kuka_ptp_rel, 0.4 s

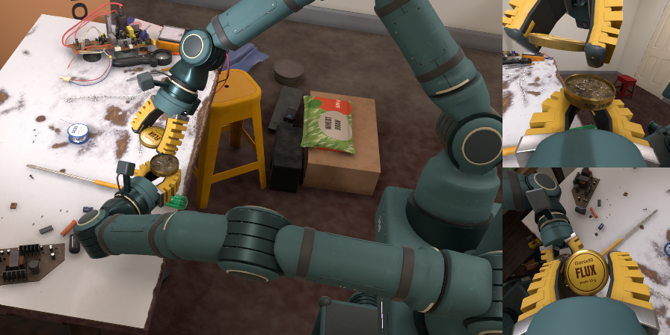R joints -4 36 -8 97 32 29 96, 650 -136 168, 38 46 -80, 78 -63 1, 55. L joints -2 83 7 49 56 90 55, 617 -116 104, -41 -91 0, -91 41 0, 10. Torso joints 28. Camera 425 721 965, 2 -72 -70, -99 -13 10

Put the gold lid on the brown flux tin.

R: PTP_REL {A1 1.96, A2 0.86, A3 3.94, A4 3.46, A5 0.41, A6 -0.71, A7 -6.90}
R: GRIP(43.5)
L: GRIP(8.8)
